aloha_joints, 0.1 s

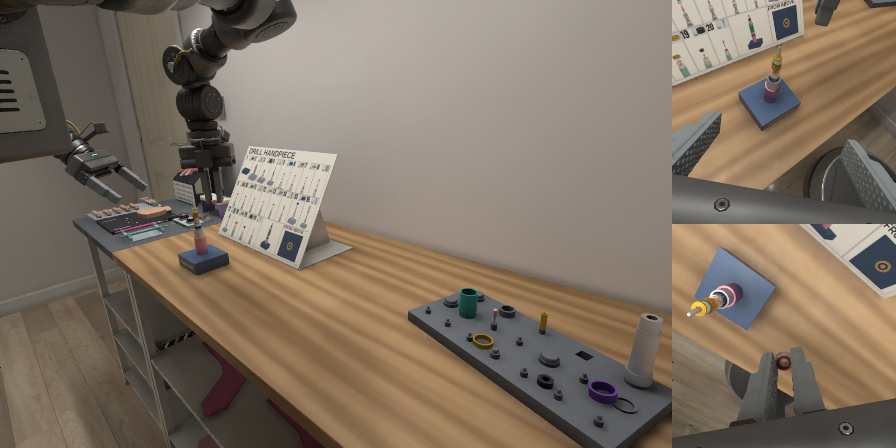R joints 94 8 -111 83 -70 7 151, 551 -87 192, -1 0 -100, 25 -97 0, 14. L joints 92 41 -123 103 -14 11 72, 542 129 210, 13 -72 -68, -98 -18 0, 110. Torso joints 849. Camera -221 -543 390, 93 21 -31, 20 -98 -5
[1.609, 0.720, -2.149, 1.792, -0.240, 0.193, 1.262, 1.00, 1.649, 0.141, -1.940, 1.447, -1.227, 0.125, 2.635, 0.13, 0.849]

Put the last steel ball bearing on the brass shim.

[1.620, 0.723, -2.147, 1.800, -0.247, 0.194, 1.270, 1.00, 1.681, -0.016, -1.979, 1.239, -1.213, 0.232, 2.555, 0.00, 0.844]
